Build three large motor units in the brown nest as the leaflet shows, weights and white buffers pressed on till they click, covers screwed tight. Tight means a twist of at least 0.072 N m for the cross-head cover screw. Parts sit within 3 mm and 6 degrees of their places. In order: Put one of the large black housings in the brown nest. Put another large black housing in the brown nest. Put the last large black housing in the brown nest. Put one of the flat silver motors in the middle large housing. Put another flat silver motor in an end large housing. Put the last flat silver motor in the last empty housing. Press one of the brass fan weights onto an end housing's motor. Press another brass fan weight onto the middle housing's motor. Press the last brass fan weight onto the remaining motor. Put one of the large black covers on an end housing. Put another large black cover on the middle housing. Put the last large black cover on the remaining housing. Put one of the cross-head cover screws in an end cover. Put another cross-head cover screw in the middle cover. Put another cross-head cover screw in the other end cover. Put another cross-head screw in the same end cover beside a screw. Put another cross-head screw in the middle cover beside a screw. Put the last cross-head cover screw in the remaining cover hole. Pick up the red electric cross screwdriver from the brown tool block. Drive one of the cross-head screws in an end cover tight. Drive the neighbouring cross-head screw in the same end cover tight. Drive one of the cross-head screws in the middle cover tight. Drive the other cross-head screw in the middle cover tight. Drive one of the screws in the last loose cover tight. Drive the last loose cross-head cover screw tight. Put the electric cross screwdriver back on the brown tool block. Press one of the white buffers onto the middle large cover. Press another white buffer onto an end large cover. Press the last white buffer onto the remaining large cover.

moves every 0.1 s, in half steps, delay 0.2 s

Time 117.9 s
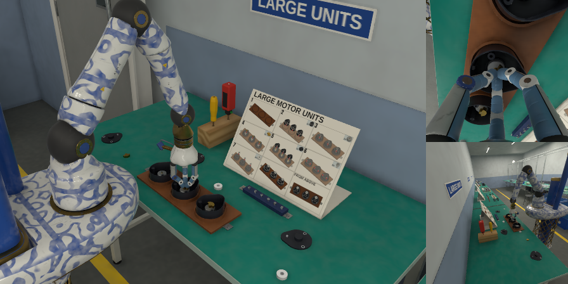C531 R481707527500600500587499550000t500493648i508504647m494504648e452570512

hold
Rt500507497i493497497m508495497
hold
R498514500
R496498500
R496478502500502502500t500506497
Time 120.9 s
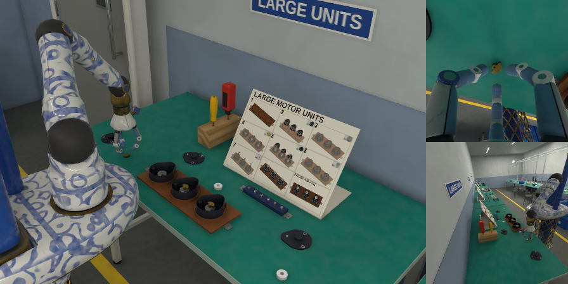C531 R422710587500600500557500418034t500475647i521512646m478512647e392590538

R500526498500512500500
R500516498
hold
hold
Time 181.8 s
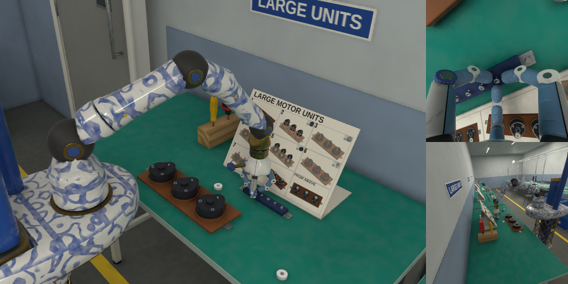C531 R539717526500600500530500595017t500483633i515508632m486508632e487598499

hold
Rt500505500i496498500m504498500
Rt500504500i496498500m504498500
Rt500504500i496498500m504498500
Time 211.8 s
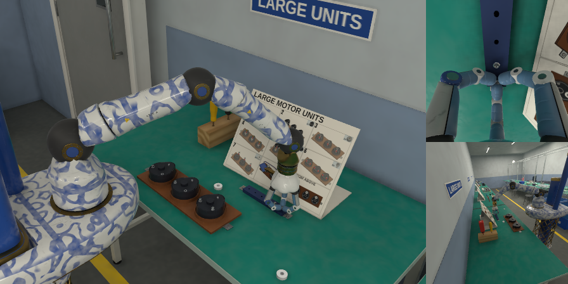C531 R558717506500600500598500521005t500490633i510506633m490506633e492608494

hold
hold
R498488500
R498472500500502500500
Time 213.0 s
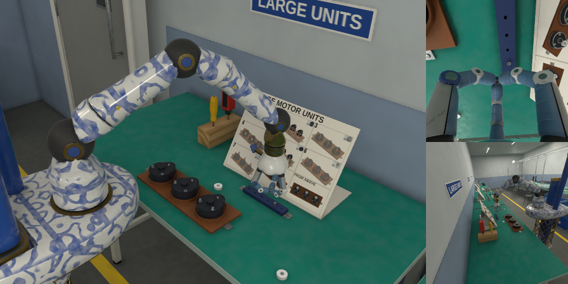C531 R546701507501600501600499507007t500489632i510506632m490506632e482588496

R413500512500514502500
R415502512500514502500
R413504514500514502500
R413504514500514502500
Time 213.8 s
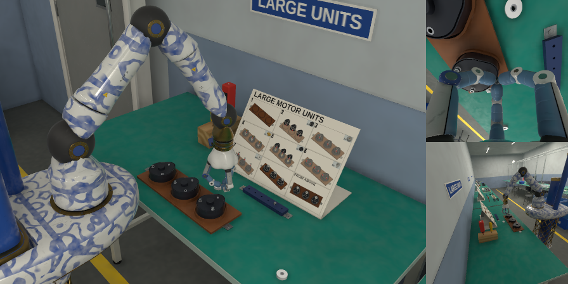C531 R509701513501600501599499485007t500489632i510506632m490506632e463571501

R421504510500512502500
R429504511500512502500
R448506507500510500500
R468508504500506500500
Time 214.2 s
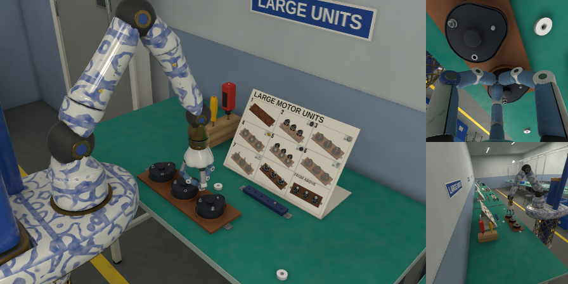C531 R493701516500600500597500476007t500489632i510506632m490506632e455567504

R486506501
hold
R498500500500500502500
hold
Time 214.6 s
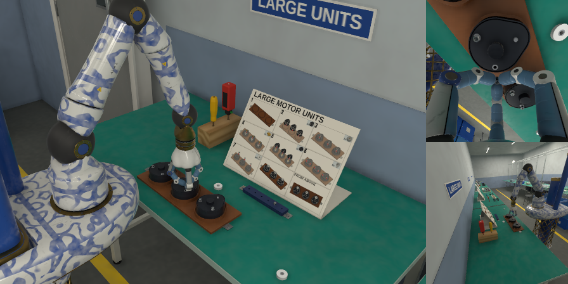C531 R483703517500600500595500470007t500489632i510506632m490506632e452566505

hold
R498506506
R496514510
R496516510
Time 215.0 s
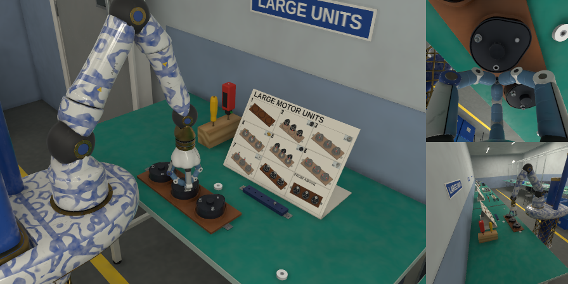C531 R482703517500600500595500470007t500489632i510506632m490506632e452566505

R498514506
R500508502
hold
hold
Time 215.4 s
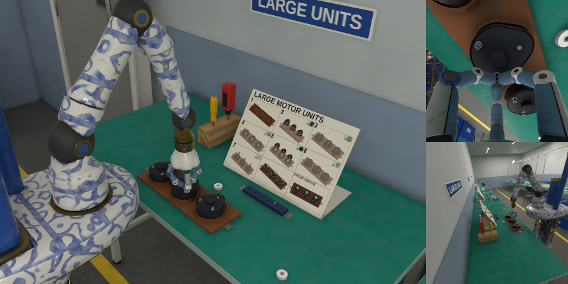C531 R481706519499600500595501470007t500489632i510506632m490506632e453568508

hold
R498502500
R498504500
R498506500
R500506500
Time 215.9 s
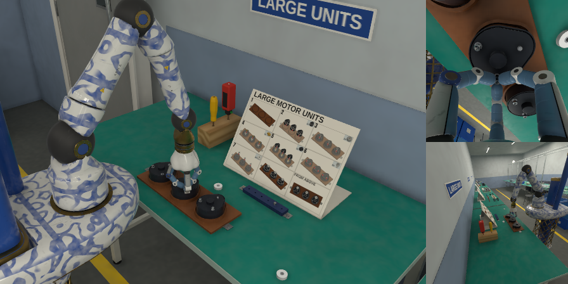C531 R481707519500600500595500470007t500489632i510506632m490506632e454568508

R500506500
R500504500
R500502500
hold
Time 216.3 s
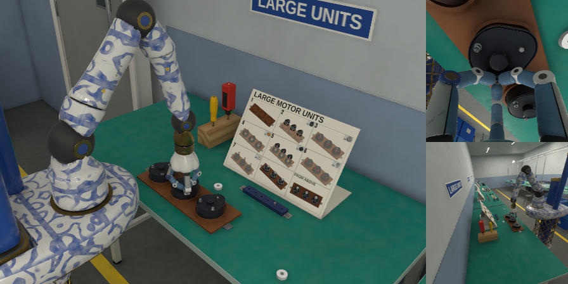C531 R481708519499600500595500470007t500489632i510506632m490506632e455569508

hold
R500502500
R500504500
hold
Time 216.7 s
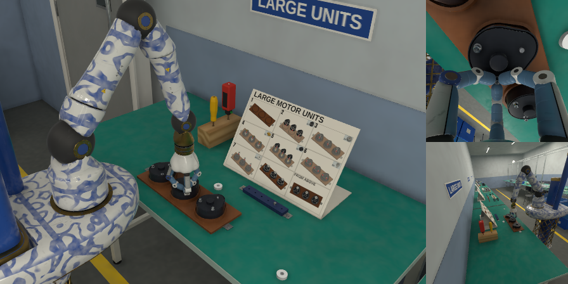C531 R481708519500600500595500470007t500489632i510506632m490506632e455569508

Rt500499500i501500500m499500500
R500500500t500498500i501501500m499501500
Rt500497500i502501500m498501500
Rt500497500i503502500m498501500
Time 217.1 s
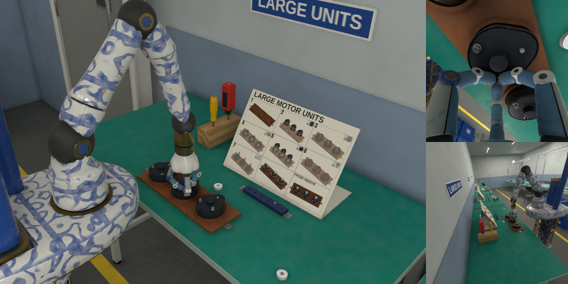C531 R481709519500600500595500470008t500488632i511506632m489506632e456570508

Rt500497500m498501500
hold
R500496498
R500482498t500499500
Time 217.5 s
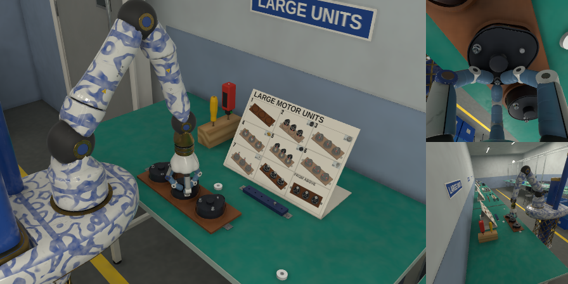C531 R481709519500600500595500470014t500485632i513507632m487507632e456570508

R504464500500496500500
R526446499500488500500
R556440495500480500500
R587460490500476500500
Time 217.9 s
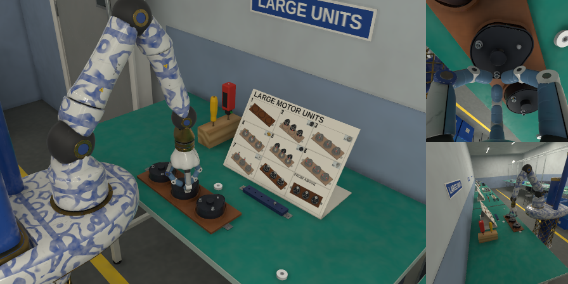C531 R482704519500600500596500472016t500484632i514508632m486508632e453567507

R609490489500476500500
R617512490500476500500
R617522490500478500500
R615524488500480498500
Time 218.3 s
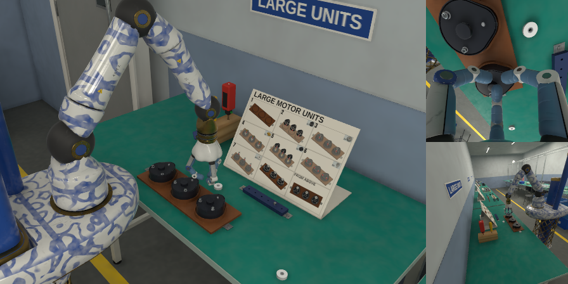C531 R502697517499600500599501489016t500484632i514508632m486508632e456567502

R617526488500480498500
R617528490502480498500
R615528490502482498500
R609526489502482498500
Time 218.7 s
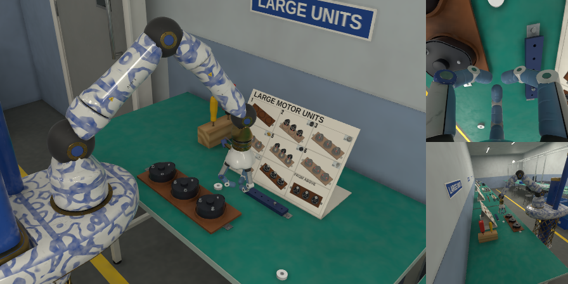C531 R527702514499600499600501505016t500484632i514508632m486508632e472578501

R599524491500482498500
R572522493500486496500
R544518498502492496500
R520510499502496498500
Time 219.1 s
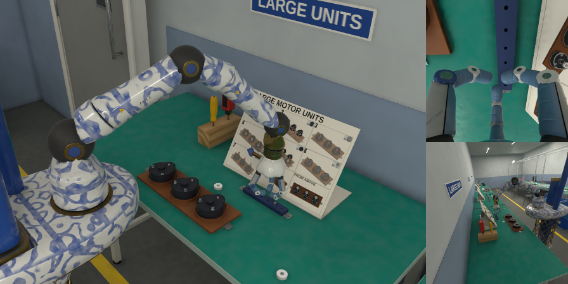C531 R549708511498600499598502518016t500484632i514508632m486508632e485595498

hold
hold
R500500502
R500502502
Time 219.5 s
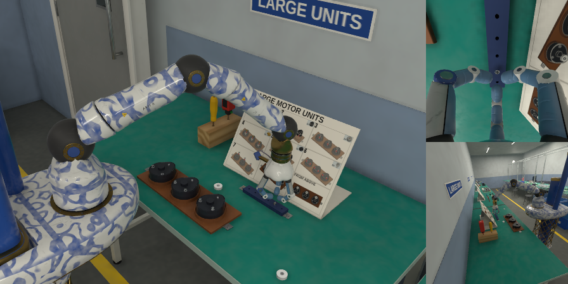C531 R553710511499600500598501521016t500484632i514508632m486508632e489600497

R500514500
R500524500
R502530500
R500528500
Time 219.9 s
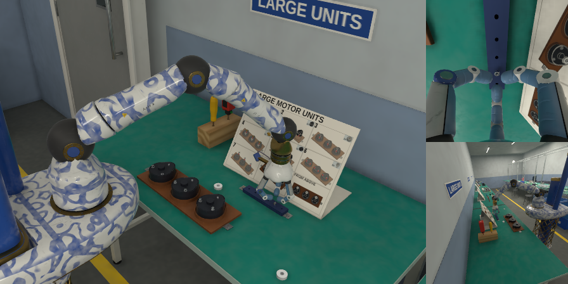C531 R553711511499600500598501521016t500484632i514508632m486508632e489601497

R500516500
R500506500
hold
hold
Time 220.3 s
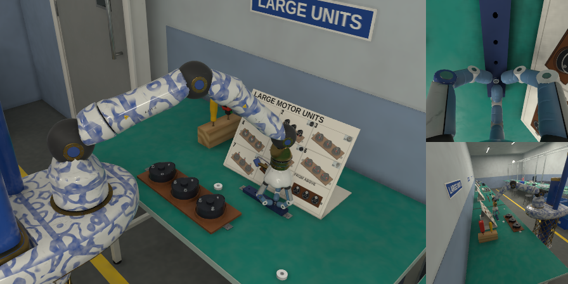C531 R553716511499600500598501521016t500484632i514508632m486508632e490605497

hold
R498500498
hold
R498502498
Rt500503500i498499500m502499500
R500502500t500505500i496498500m504498500
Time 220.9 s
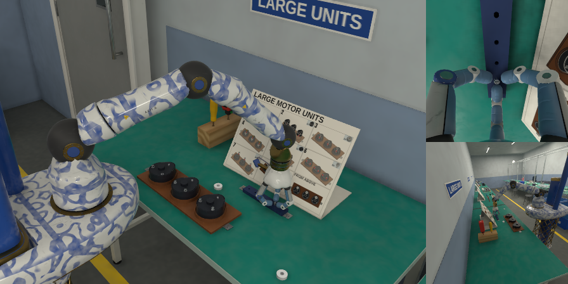C531 R553717511499600500598500521016t500484632i514508632m486508632e490605497

hold
Rt500504500i496498500m504498500
Rt500504500i496498500m504498500
Rt500499500i500500501m500500501
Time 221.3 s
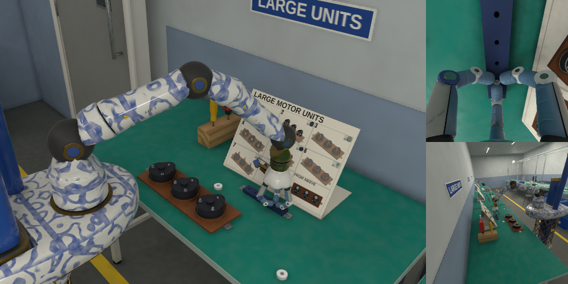C531 R553717511499600500598500521010t500487632i511507632m489507632e490605497

Rt500499499i500500499m500500499
hold
R500502500
R500502500
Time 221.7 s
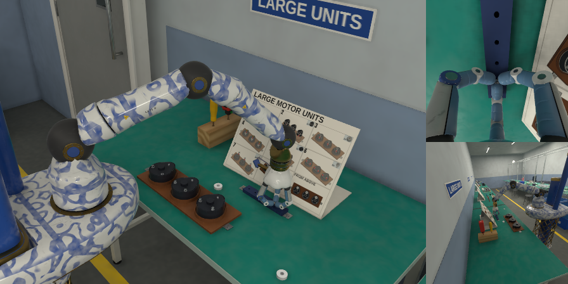C531 R553717511499600500598500521007t500488632i510506633m490506633e490605497

hold
hold
R500502500
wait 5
R498488500
R498470500
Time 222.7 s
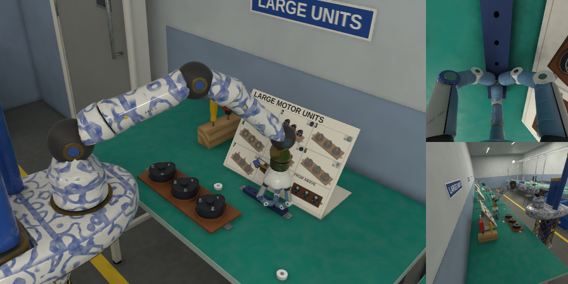C531 R553717511499600500598500521007t500488632i510506632m490506632e490605497

R492450502500504500500
R484436505500510500500
R461438512498514500500
R439448519498514500500
